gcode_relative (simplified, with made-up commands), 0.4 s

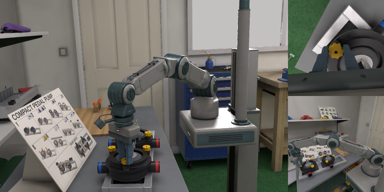R 478 564 977, 0 0 -100, 62 -78 0, 28. Base. Camera 465 1494 1399, -6 -97 -22, -100 7 -4

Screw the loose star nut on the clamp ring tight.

G91 G1 X-1.0 Y0.6 Z-0.1 A-0.3 B-0.5 C-47.8 S0.0
